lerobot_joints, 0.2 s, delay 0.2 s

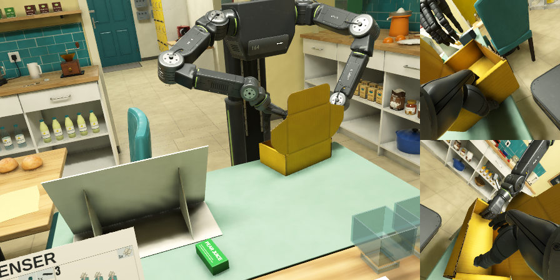R joints 54 60 -89 119 -108 38 158, 369 -125 134, 0 0 -100, 20 98 0, 68, tips 13 -1 104, 18 79 105, 4 80 105, -11 80 102, -23 81 89. L joints 81 17 -145 88 10 10 68, 377 36 21, -14 -1 -99, -5 100 0, 3, tips 13 -28 104, 17 -44 105, 1 -43 105, -11 -42 102, -23 -45 91. Torso joints 804. Base. Camera 1435 -774 636, -87 31 -39, 37 92 -11
{"right_j1.pos": 54.1, "right_j2.pos": 59.6, "right_j3.pos": -89.0, "right_j4.pos": 119.2, "right_j5.pos": -107.6, "right_j6.pos": 37.8, "right_j7.pos": 157.6, "right_grip.pos": 84, "right_thumb_x.pos": 12.6, "right_thumb_y.pos": -0.9, "right_thumb_z.pos": 104.2, "right_index_x.pos": 17.9, "right_index_y.pos": 79.3, "right_index_z.pos": 105.0, "right_middle_x.pos": 3.8, "right_middle_y.pos": 79.9, "right_middle_z.pos": 105.1, "right_ring_x.pos": -10.5, "right_ring_y.pos": 79.9, "right_ring_z.pos": 102.3, "right_little_x.pos": -23.3, "right_little_y.pos": 80.8, "right_little_z.pos": 89.5, "left_j1.pos": 81.0, "left_j2.pos": 16.6, "left_j3.pos": -145.0, "left_j4.pos": 88.1, "left_j5.pos": 10.0, "left_j6.pos": 9.6, "left_j7.pos": 68.1, "left_grip.pos": 3, "left_thumb_x.pos": 13.3, "left_thumb_y.pos": -28.1, "left_thumb_z.pos": 103.8, "left_index_x.pos": 16.9, "left_index_y.pos": -43.7, "left_index_z.pos": 104.8, "left_middle_x.pos": 1.3, "left_middle_y.pos": -43.0, "left_middle_z.pos": 104.5, "left_ring_x.pos": -11.1, "left_ring_y.pos": -42.3, "left_ring_z.pos": 101.6, "left_little_x.pos": -23.1, "left_little_y.pos": -45.2, "left_little_z.pos": 90.6, "t1.pos": 803.6, "forward.pos": 0.0, "left.pos": 0.0, "turn_left.pos": 0.0}

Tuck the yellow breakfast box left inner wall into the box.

{"right_j1.pos": 54.1, "right_j2.pos": 59.6, "right_j3.pos": -89.0, "right_j4.pos": 119.0, "right_j5.pos": -107.3, "right_j6.pos": 37.7, "right_j7.pos": 157.3, "right_grip.pos": 84, "right_thumb_x.pos": 12.6, "right_thumb_y.pos": -0.4, "right_thumb_z.pos": 104.2, "right_index_x.pos": 17.9, "right_index_y.pos": 79.1, "right_index_z.pos": 105.0, "right_middle_x.pos": 3.8, "right_middle_y.pos": 79.7, "right_middle_z.pos": 105.1, "right_ring_x.pos": -10.5, "right_ring_y.pos": 79.2, "right_ring_z.pos": 102.6, "right_little_x.pos": -23.3, "right_little_y.pos": 80.9, "right_little_z.pos": 89.0, "left_j1.pos": 81.0, "left_j2.pos": 16.3, "left_j3.pos": -145.2, "left_j4.pos": 87.9, "left_j5.pos": 10.2, "left_j6.pos": 9.7, "left_j7.pos": 68.3, "left_grip.pos": 0, "left_thumb_x.pos": 18.3, "left_thumb_y.pos": -68.1, "left_thumb_z.pos": 77.8, "left_index_x.pos": 16.0, "left_index_y.pos": -20.3, "left_index_z.pos": 91.0, "left_middle_x.pos": 4.2, "left_middle_y.pos": -31.5, "left_middle_z.pos": 97.8, "left_ring_x.pos": -9.5, "left_ring_y.pos": -36.8, "left_ring_z.pos": 98.7, "left_little_x.pos": -22.5, "left_little_y.pos": -45.9, "left_little_z.pos": 91.3, "t1.pos": 803.7, "forward.pos": 41.2, "left.pos": -91.2, "turn_left.pos": 9.6}
